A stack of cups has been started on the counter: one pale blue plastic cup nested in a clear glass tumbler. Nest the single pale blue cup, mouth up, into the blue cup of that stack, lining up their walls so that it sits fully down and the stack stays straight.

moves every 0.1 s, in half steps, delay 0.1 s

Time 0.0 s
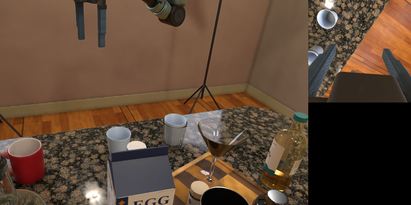C528 R462551425500600500424500565080e477511495

hold
R505506495
R512516488
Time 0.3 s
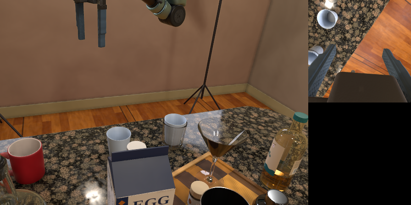C528 R462551425500600500424500565080e477512495

R523532476
R533546466
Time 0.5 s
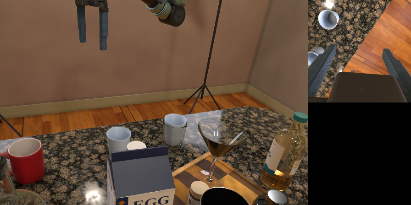C528 R464553423500600500424500565080e478512494

R542560459
R548568454
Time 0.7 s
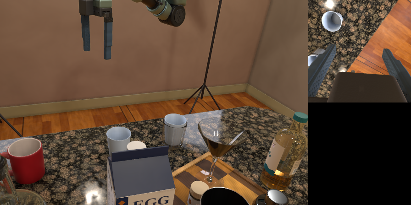C528 R468559419500600500424500565080e479515492

R548576454500498500500
R544580457
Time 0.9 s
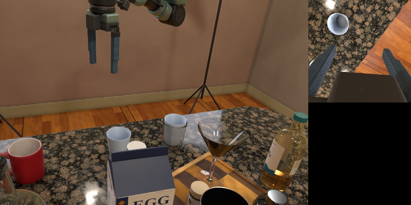C528 R473567414500600500424500565080e481518488

R541584461
R535586464
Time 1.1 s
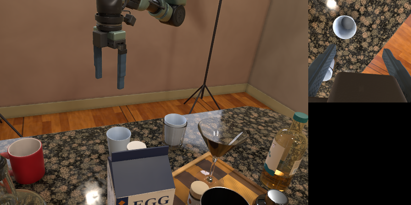C528 R478576410500600501423500564080e483523484

R530588469
R524590474
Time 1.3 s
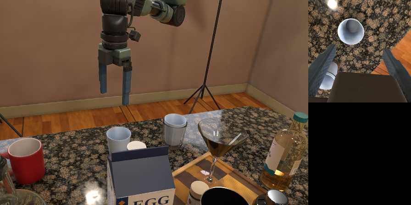C528 R482586406500600501423500564080e486528481

R518584483498498500500
R511572490
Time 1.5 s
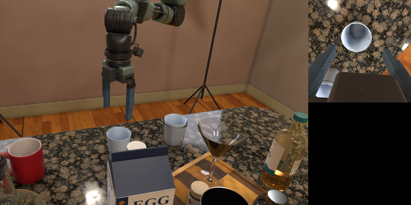C528 R484596403500600501423500564080e488533479

R505554495
R504538497
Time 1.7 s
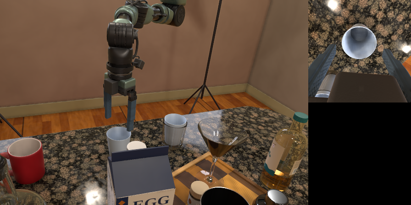C528 R485603403500600500423500564080e488537478

R500522498
hold
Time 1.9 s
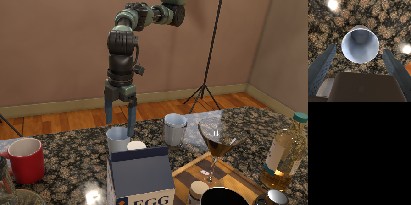C528 R486607402500600500423500564080e488540478

hold
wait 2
R500508502
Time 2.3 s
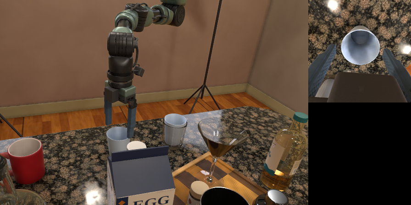C528 R486607402500600500423500564080e488540478

R499516504
R498522502
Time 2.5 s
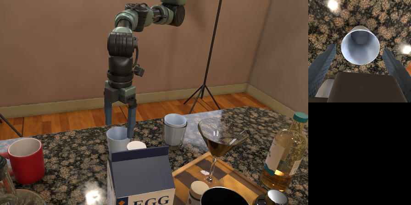C528 R486608402500600500423500564080e488540478

R500524500500500500497
R502520500
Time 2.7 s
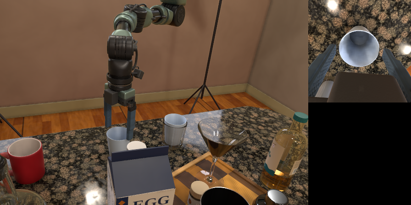C528 R485610403500600500423500564080e488541478

R502512500
R500504500500500500497
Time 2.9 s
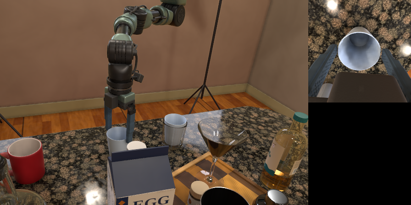C528 R485613403500600500423500564077e488543478

hold
R500500500500500500497
